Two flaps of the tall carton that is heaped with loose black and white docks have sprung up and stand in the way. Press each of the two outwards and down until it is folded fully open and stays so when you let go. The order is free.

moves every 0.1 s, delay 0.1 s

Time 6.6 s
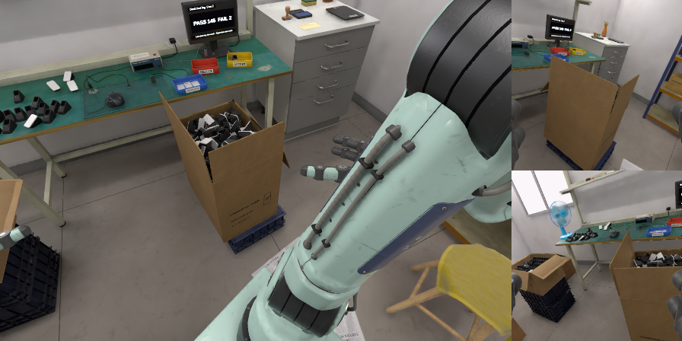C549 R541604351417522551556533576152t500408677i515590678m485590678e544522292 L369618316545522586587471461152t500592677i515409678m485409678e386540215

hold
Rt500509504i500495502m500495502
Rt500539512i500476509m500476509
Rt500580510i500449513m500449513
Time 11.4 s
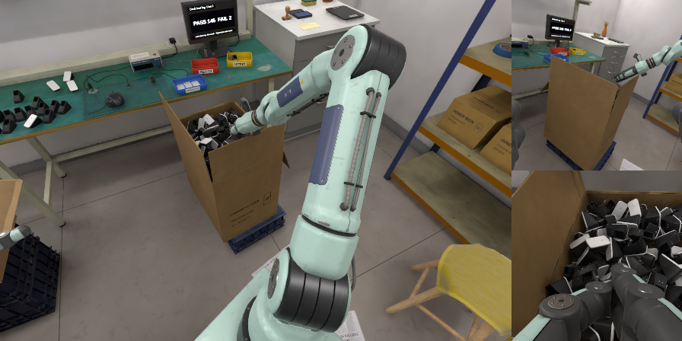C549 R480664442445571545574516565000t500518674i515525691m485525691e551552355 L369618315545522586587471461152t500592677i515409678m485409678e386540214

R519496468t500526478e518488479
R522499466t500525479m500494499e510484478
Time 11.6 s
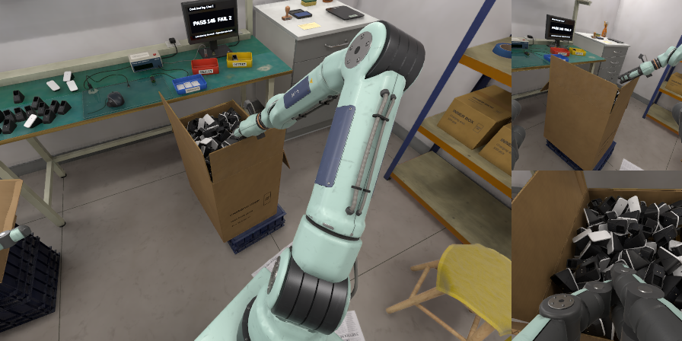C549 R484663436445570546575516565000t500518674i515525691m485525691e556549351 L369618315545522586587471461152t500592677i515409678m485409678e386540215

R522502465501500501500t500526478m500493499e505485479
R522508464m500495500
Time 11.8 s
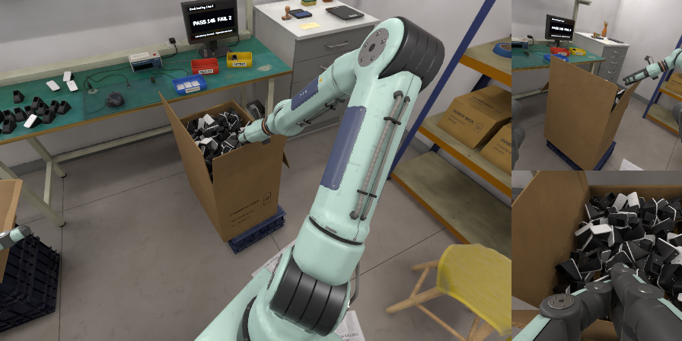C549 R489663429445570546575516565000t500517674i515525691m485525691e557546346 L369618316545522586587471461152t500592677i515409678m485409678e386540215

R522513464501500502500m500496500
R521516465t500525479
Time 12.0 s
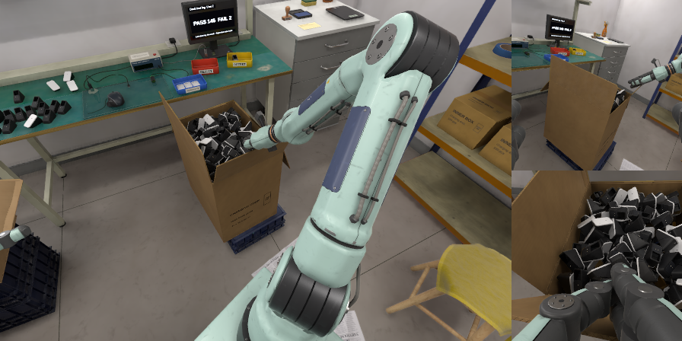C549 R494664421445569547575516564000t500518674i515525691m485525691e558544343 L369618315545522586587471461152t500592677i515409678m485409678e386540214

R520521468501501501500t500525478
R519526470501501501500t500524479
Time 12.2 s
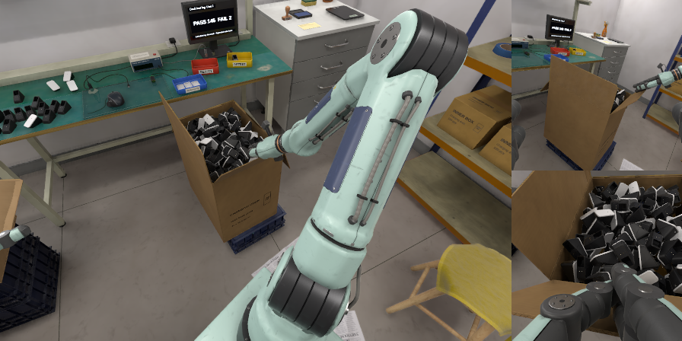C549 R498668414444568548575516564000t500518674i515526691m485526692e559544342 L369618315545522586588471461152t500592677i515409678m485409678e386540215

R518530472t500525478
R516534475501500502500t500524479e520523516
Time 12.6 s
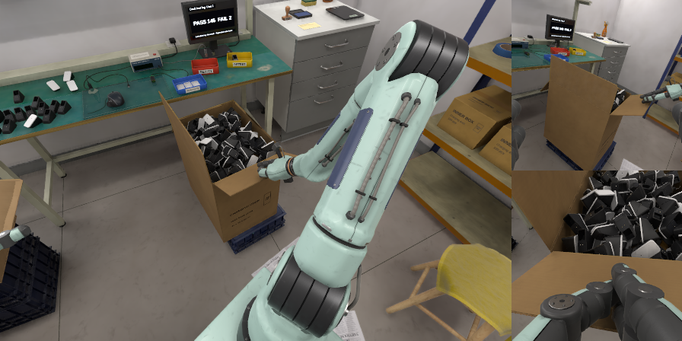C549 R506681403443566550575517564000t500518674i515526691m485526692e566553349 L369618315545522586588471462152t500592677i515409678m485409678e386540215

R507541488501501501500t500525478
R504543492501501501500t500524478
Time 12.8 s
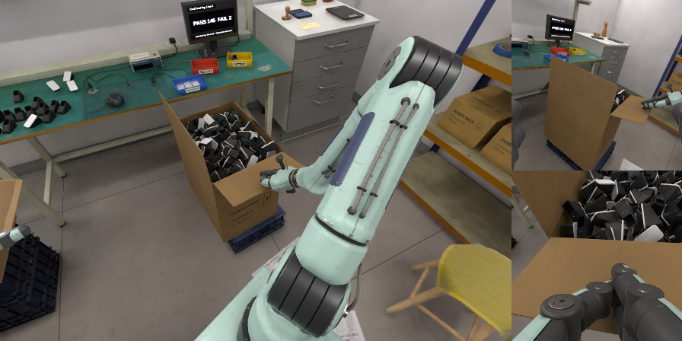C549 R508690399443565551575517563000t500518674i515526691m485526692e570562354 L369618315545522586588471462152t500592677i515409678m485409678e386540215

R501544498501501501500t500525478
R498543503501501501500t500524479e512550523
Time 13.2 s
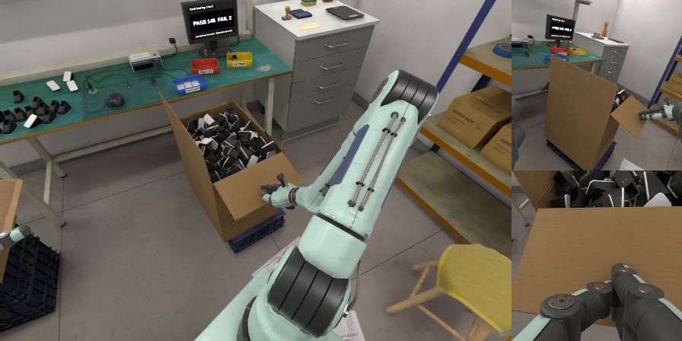C549 R508708399442563552576517563000t500518674i515526691m485526692e576583365 L369618315545522586588471462152t500592677i515409678m485409678e386540215

R489538517501501501500t500525478
R487534520501501501500t500524479e495541516
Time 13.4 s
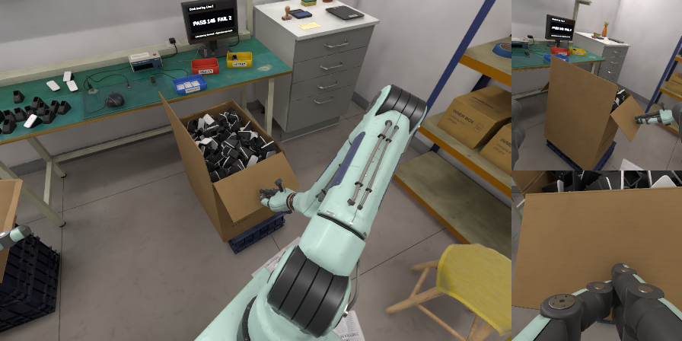C549 R506717402442562553576518563000t500518674i515526691m485526692e575592369 L369618315545522586588471462152t500592677i515409678m485409678e386540214

R487528521501501501500t500525478
R488522520501501501500t500524479
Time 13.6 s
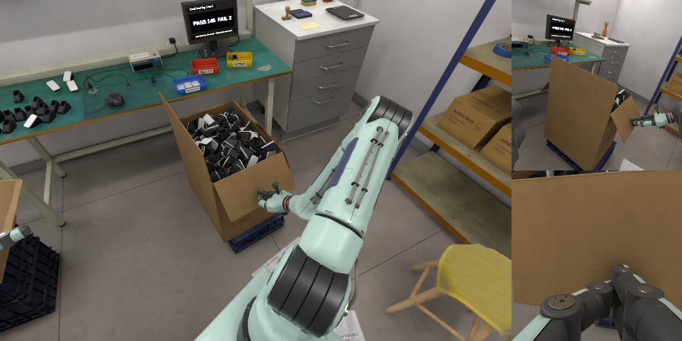C549 R503724407441560554576518562000t500518674i515526691m485526692e574600372 L369618315545522586588471462152t500592677i515409678m485409678e386540215

R489516517501501501500t500525478
R490511514t500524479
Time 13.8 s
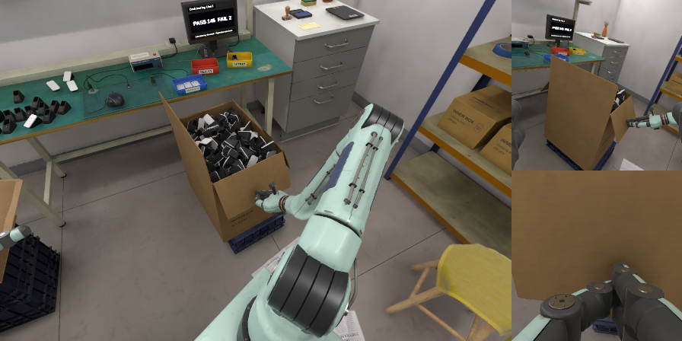C549 R500728411441559555576518562000t500519674i515526691m485526692e572605374 L369618315545522586588471462152t500592677i515409678m485409678e386540214

R493507511t500525478
R495504507t500524479
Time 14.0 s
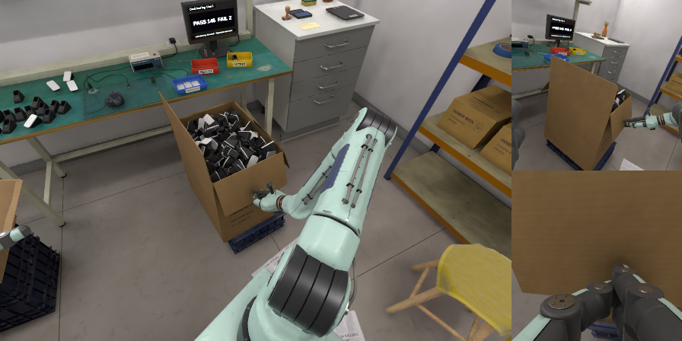C549 R498730414441559555576518562000t500519674i515526691m485526692e570606375 L369618315545522586588471462152t500592677i515409678m485409678e386540215

R498502503t500525478
Rt500524479
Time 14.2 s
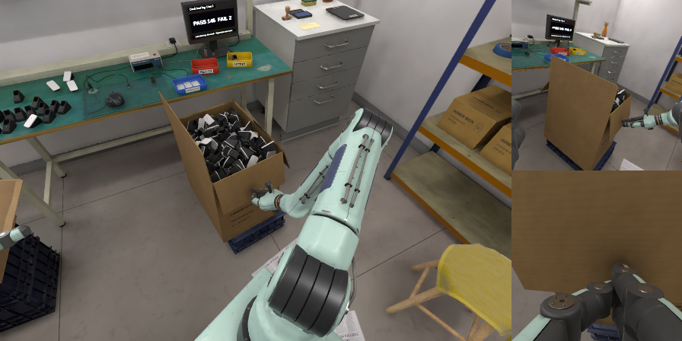C549 R497731415441559555576518562000t500519674i515526691m485526692e569607376 L369618315545522586588471462152t500592677i515409678m485409678e386540215

Rt500525478
Rt500524479
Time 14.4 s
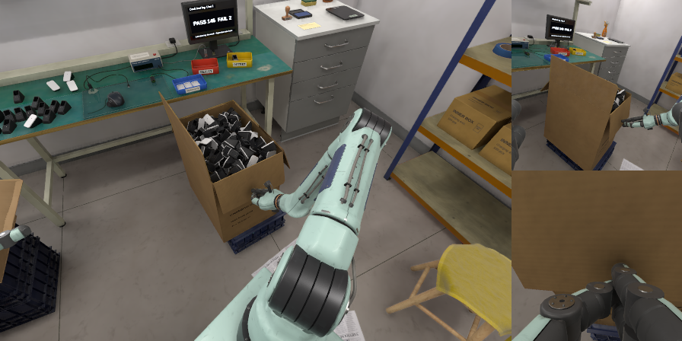C549 R497731415441559555576518562000t500519674i515526691m485526692e569607376 L369618315545522586588471462152t500592677i515409678m485409678e386540215

R502496498t500525478e505498497
R505488493500499500500t500525479
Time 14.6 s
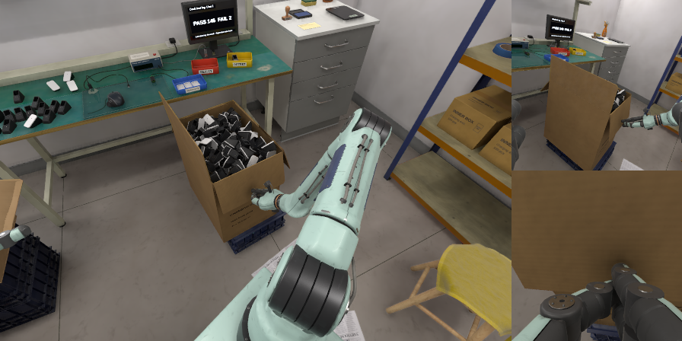C549 R498731415441559555576518562000t500519674i515526691m485526692e570607375 L369618315545522586588471462152t500592677i515409678m485409678e386540214

R507478489500498501500t500525478
R507464486499496501500t500525479
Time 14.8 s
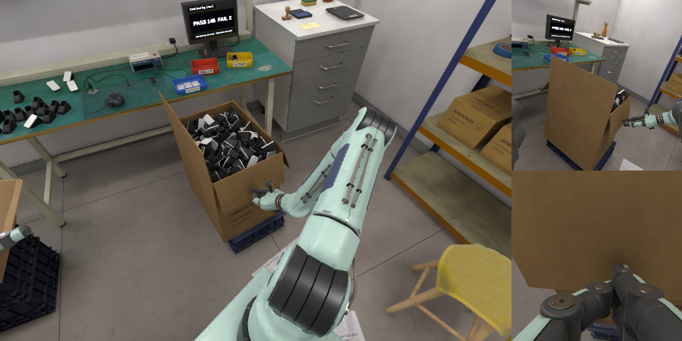C549 R499727412440559554576519563000t500519674i515526691m485526692e572603373 L369618315545522586588471462152t500592677i515409678m485409678e386540215

R506455486499495500500e508453482
R502450489499495500500e505449479
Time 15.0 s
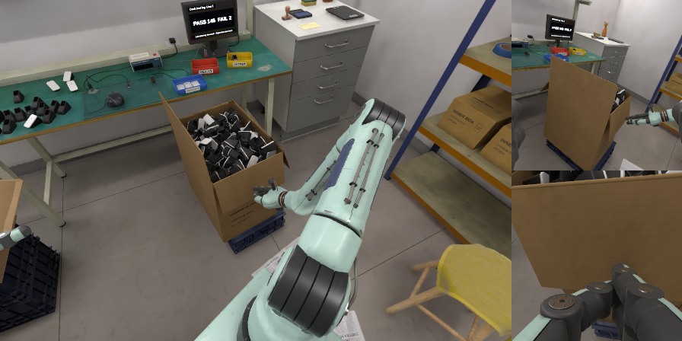C549 R501717409439560552574519565000t500519674i515526691m485526692e573592370 L369618315545522586587471461152t500592677i515409678m485409678e386540215

R497449493499495501500
R492449498499495501500
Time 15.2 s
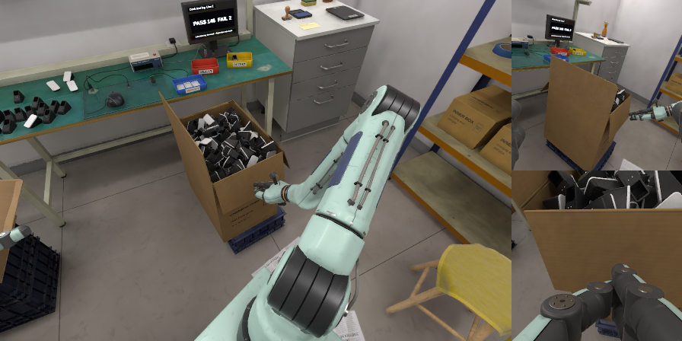C549 R500706407437560550571520567000t500519674i515526691m485526692e573581365 L369618315545522586588471461152t500592677i515409678m485409678e386540215

R487450503499494501500
R482452508498494501500e488459480
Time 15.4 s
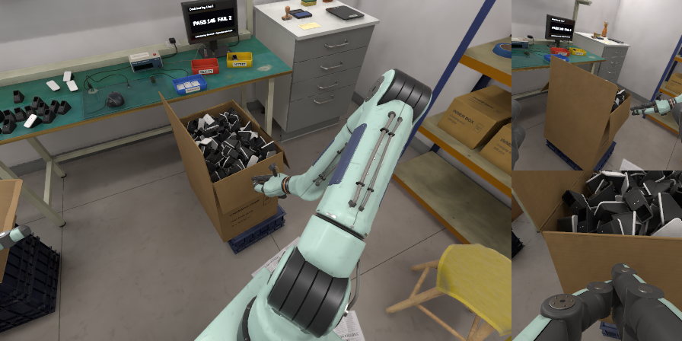C549 R498695408435560547569520570000t500519674i515526691m485526692e570570361 L369618315545522586588471461152t500592677i515409678m485409678e386540215

R478455512498495501500e487465482
R474459515499495501500e485472486
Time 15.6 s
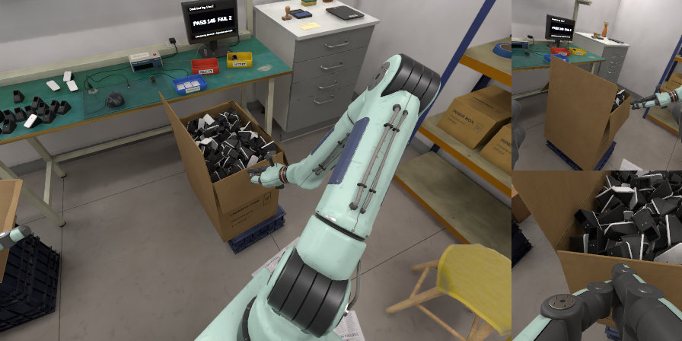C549 R492684411432560542565522573000t500519674i515526691m485526692e567563357 L369618315545522586588471462152t500592677i515409678m485409678e386540215

R470462518499495501500e484479491
R466466522499495501500e485486496
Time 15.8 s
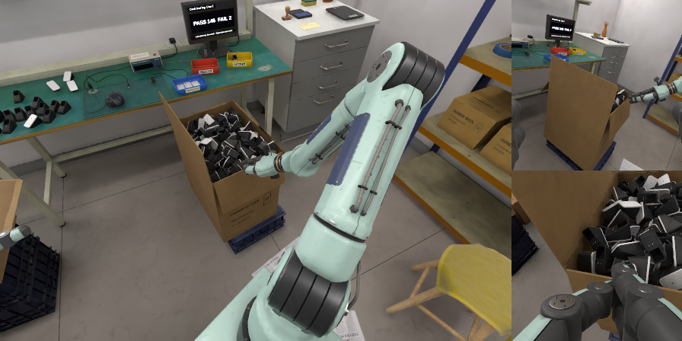C549 R487677414431560540563522574000t500519674i515526691m485526692e564558355 L369618315545522586588471462152t500592677i515409678m485409678e386540215

R464471524499495501500
R463476526499495501500
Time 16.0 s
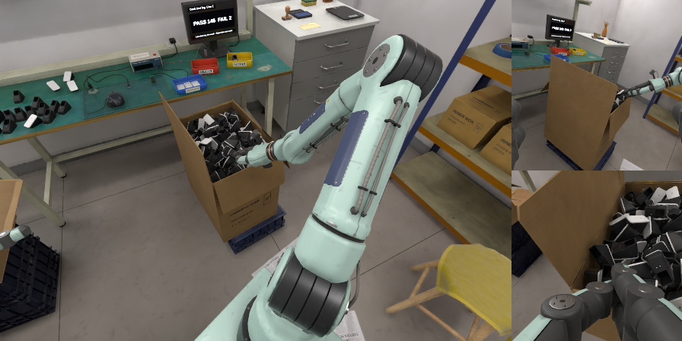C549 R479671419429560537560523577000t500519674i515526691m485526692e560556355 L369618315545522586588471462152t500592677i515409678m485409678e386540215

R461479527498495501500
R460483528498495501500t500525479
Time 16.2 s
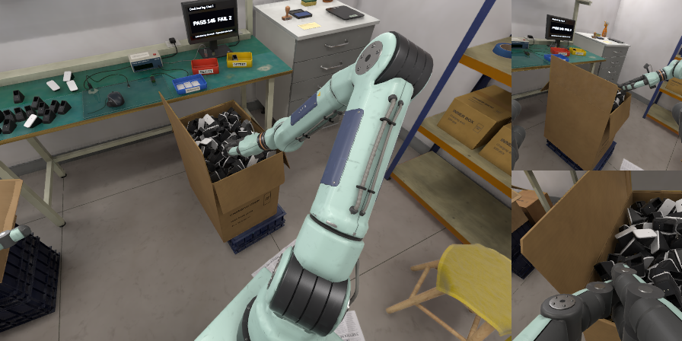C549 R468666426427560533556525579000t500519674i515526691m485526692e556556357 L369618315545522586588471462152t500592677i515409678m485409678e386540215

R459488529499496500500
R459491530499496500500
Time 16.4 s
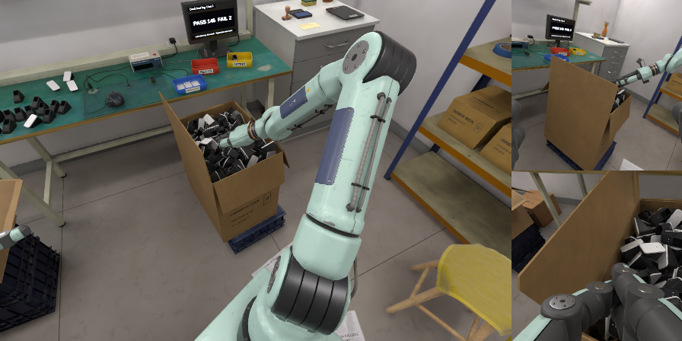C549 R462664430426561530554525580000t500519674i515526691m485526692e551558361 L369618315545522586588471462152t500592677i515409678m485409678e386540214

R460494529499496501500
R465497525499496501500
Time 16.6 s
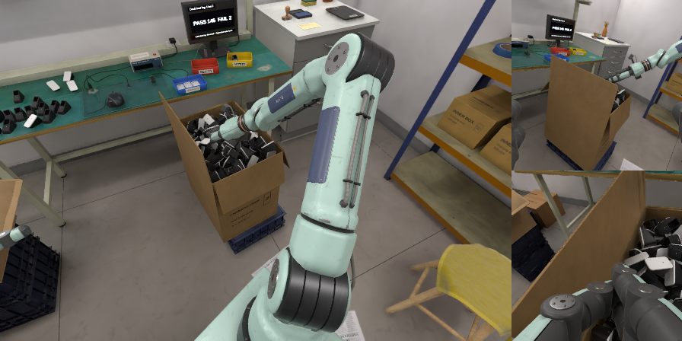C549 R453663437425560527551526582000t500519674i515526691m485526692e543560365 L369618315545522586588471462152t500592677i515409678m485409678e386540214

R472499520499497500500
R480499515
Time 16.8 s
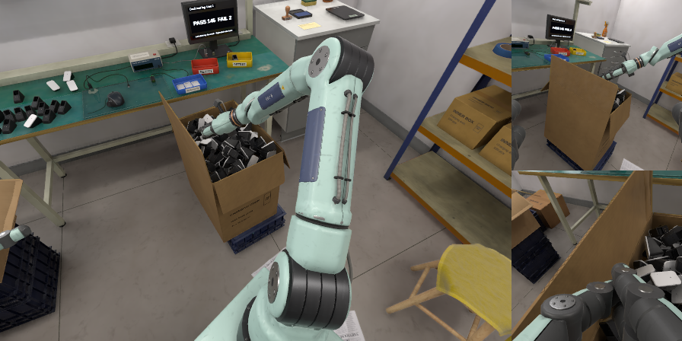C549 R447662441424561524549527583000t500519674i515526691m485526692e537563368 L369618315545522586588471462152t500592677i515409678m485409678e386540214

R488499510500499500500
R495500504
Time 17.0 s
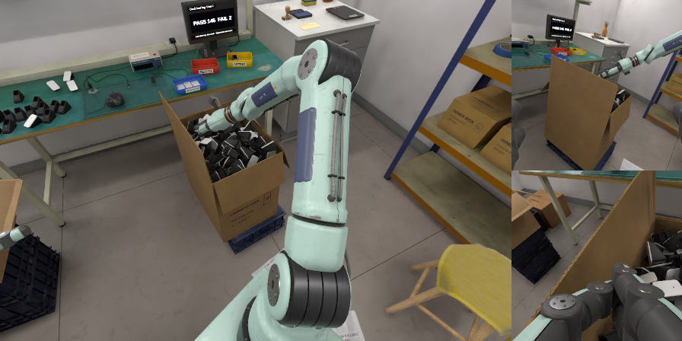C549 R444662443424561524548528583000t500519674i515526691m485526692e535564370 L369618315545522586588471462152t500592677i515409678m485409678e386540215

hold
hold
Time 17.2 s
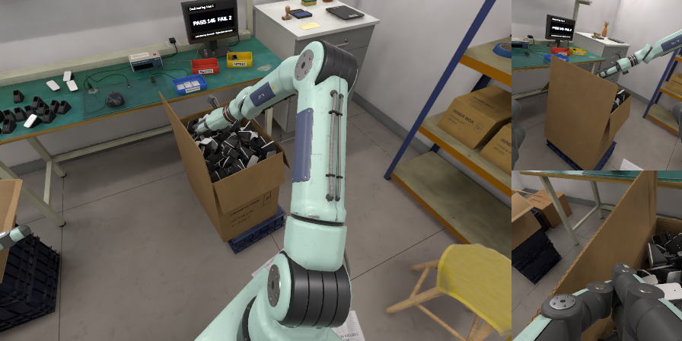C549 R443662443424561523548528583000t500519674i515526691m485526692e534564370 L369618315545522586588471462152t500592677i515409678m485409678e386540214

hold
R494500496
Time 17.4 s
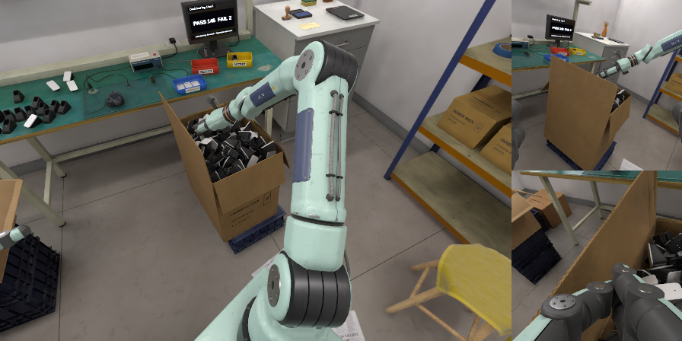C549 R444662443424561524548527583000t500519674i515526691m485526692e534564370 L369618315545522586588471462152t500592677i515409678m485409678e386540215

R487501492
R481501488
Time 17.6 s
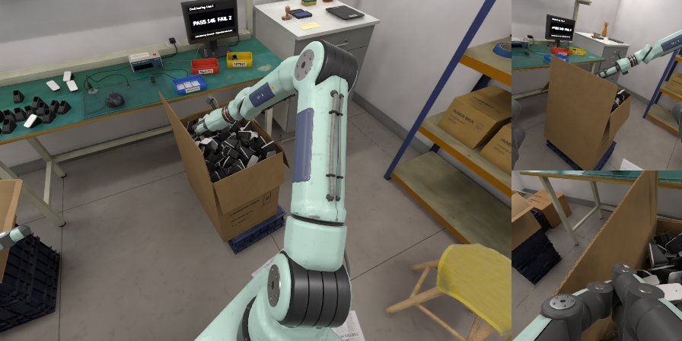C549 R441663442424561524548528583000t500519674i515526691m485526692e534564370 L369618315545522586588471462152t500592677i515409678m485409678e386540215

R479501487
R476501485500501499500
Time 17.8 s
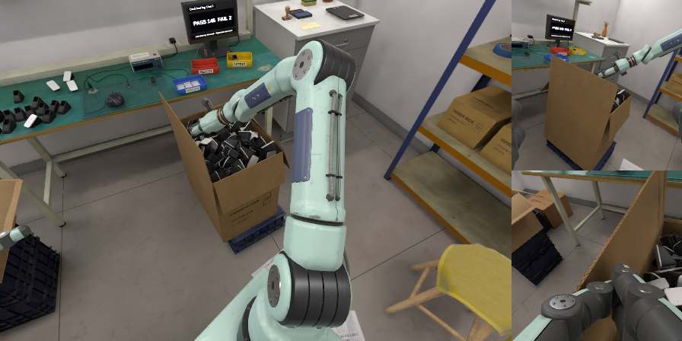C549 R437663439424561524548527583000t500519674i515526691m485526692e533564370 L369618315545522586588471462152t500592677i515409678m485409678e386540215

R473503482t500527477
R469506480500502499500t500529475
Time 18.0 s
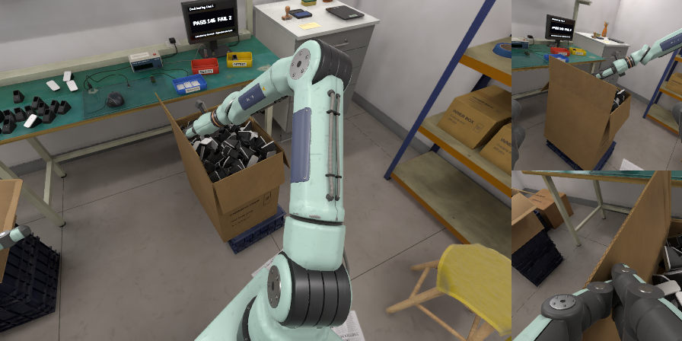C549 R431663436425561524549527583000t500519674i515526691m485526692e531564370 L369618315545522586588471462152t500592677i515409678m485409678e386540215

R467511480500502499500t500527477
R468516481499502499500t500525479
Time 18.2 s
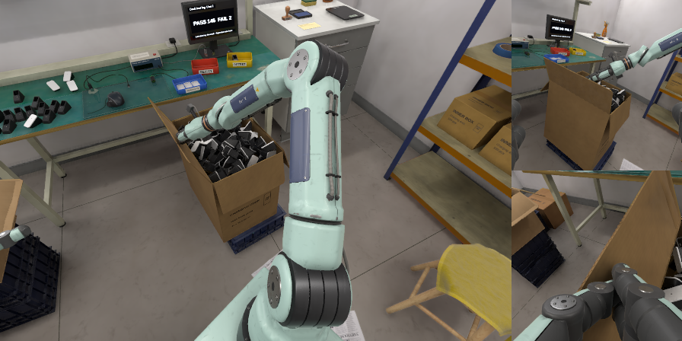C549 R424666431426562525550527582000t500520674i515527691m485527692e530566371 L369618315545522586588471462152t500592677i515409678m485409678e386540215

R471519482499501499500
R474523483500501498500t500524479
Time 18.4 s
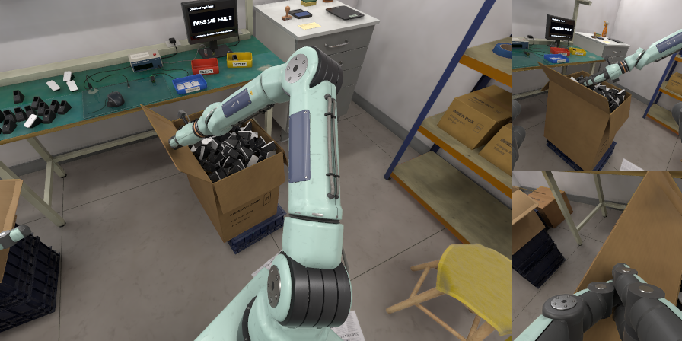C549 R418670427426563526551527582000t500519674i515527691m485527692e530572375 L369618315545522586588471462152t500592677i515409678m485409678e386540215

R476527484500502498500t500525479e513553523
R479530488t500524479e506553520
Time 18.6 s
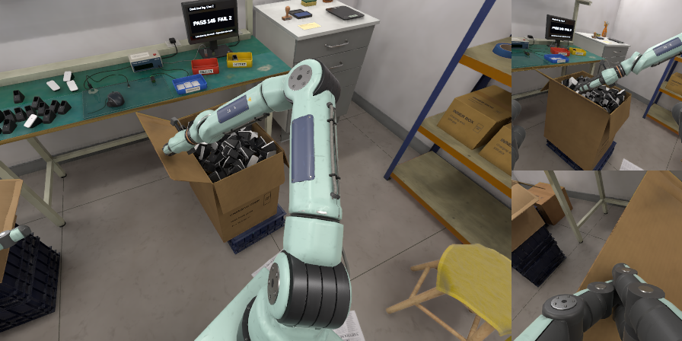C549 R412676424428564526553526581000t500519674i515527691m485527692e532583380 L369618315545522586588471462152t500592677i515409678m485409678e386540214

R480533490500502500500t500525479e498552517
R485537492499502499500t500524479e499549513
